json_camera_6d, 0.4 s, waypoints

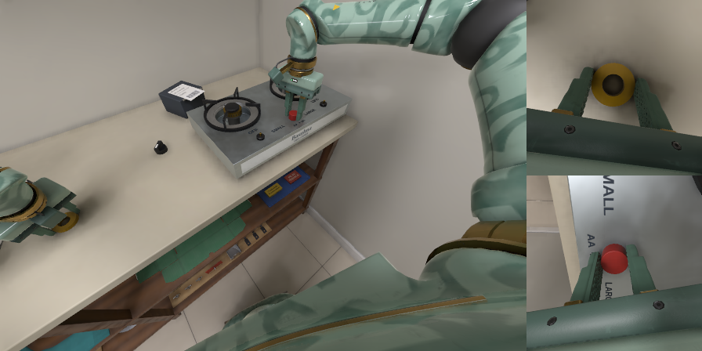R 93 -190 537, 0 61 80, -79 -48 37, 29. L -479 105 415, -37 43 82, 37 -74 56, 49. Base. Camera 411, 0 -60 -80
{"right": {"position": [0.093, -0.190, 0.537], "rotation": [-0.609, 0.632, -0.479, -0.793, -0.484, 0.370], "gripper": 0.029}, "left": {"position": [-0.479, 0.105, 0.415], "rotation": [-0.851, -0.513, -0.116, 0.371, -0.742, 0.558], "gripper": 0.049}, "base": [0.000, 0.000, 0.000]}

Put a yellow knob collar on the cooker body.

{"right": {"position": [0.093, -0.188, 0.539], "rotation": [-0.951, 0.245, -0.187, -0.308, -0.757, 0.576], "gripper": 0.015}, "left": {"position": [-0.480, 0.105, 0.414], "rotation": [-0.850, -0.513, -0.116, 0.372, -0.742, 0.557], "gripper": 0.036}, "base": [0.000, 0.000, 0.000]}
